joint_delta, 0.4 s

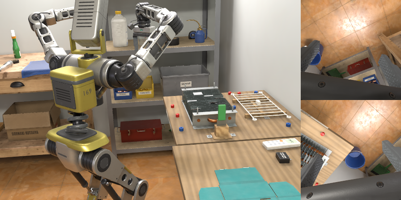R joints 131 16 -100 83 -51 97 -114, 404 -32 299, 0 0 -100, 0 100 0, 110. L joints -13 129 37 104 132 -96 34, 358 299 298, 0 0 -100, 0 100 0, 110. Torso joints 322. Base. Camera -903 -1069 654, 74 58 -36, 60 -80 -5

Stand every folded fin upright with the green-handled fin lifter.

R498502499499498500497500 L495505501497501503500500 B511500489
